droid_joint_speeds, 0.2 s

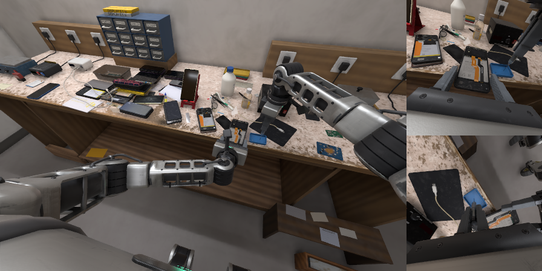R joints 73 8 -71 44 -114 89 144, 587 -100 87, 0 0 -100, -93 36 0, 11. L joints 36 17 -77 90 -30 -64 -96, 526 6 39, 92 -9 -37, -10 -99 -1, 74. Torso joints 417. Camera 116 21 508, 64 18 -75, 27 -96 0

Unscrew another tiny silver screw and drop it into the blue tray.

[0.03, 0.05, 0.01, 0.09, 0.02, 0.06, 0.03, 1.00, 0.00, 0.00, 0.00, 0.00, 0.00, 0.00, 0.00, 0.42, 0.000]
